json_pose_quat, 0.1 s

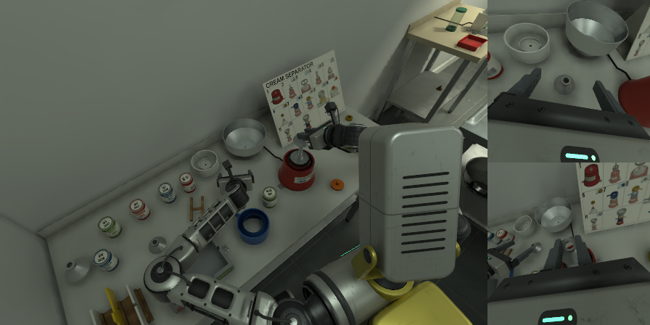R 495 -127 249, 81 13 -58, 16 -99 0, 25. L 562 119 96, 77 -29 -57, -35 -94 0, 100. Base. Camera 22 306 873, 58 -24 -78, -45 -89 -6
{"right": {"position": [0.495, -0.127, 0.249], "rotation": [0.039, -0.885, -0.070, -0.459], "gripper": 0.025}, "left": {"position": [0.562, 0.119, 0.096], "rotation": [0.082, 0.873, -0.157, 0.454], "gripper": 0.100}, "base": [0.000, 0.000, 0.000]}

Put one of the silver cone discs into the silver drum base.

{"right": {"position": [0.493, -0.127, 0.244], "gripper": 0.000}}
